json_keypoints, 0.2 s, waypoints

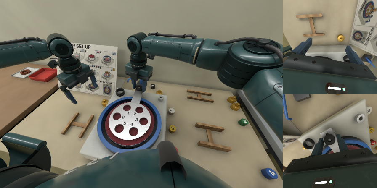R 484 108 925, 0 0 -100, -27 -96 0, 43. L 390 341 934, 1 1 -100, 97 -26 0, 110. Base. Head 12 45. Camera 109 17 1266, 69 15 -71, 21 -98 0
{"right": {"points": [484.3, 108.5, 1045.3, 492.9, 138.4, 925.2, 475.8, 77.7, 925.4]}, "left": {"points": [389.4, 340.3, 1053.6, 452.8, 324.0, 933.9, 327.3, 357.9, 933.3]}, "base": [0.0, 0.0, 0.000], "head": [0.210, 0.785]}

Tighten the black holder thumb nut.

{"right": {"points": [483.7, 108.8, 1045.7, 477.6, 138.8, 925.5, 490.9, 77.2, 926.0]}, "left": {"points": [389.0, 340.7, 1053.7, 452.6, 324.2, 934.1, 327.1, 358.0, 933.4]}, "base": [-0.1, 0.1, 0.000]}
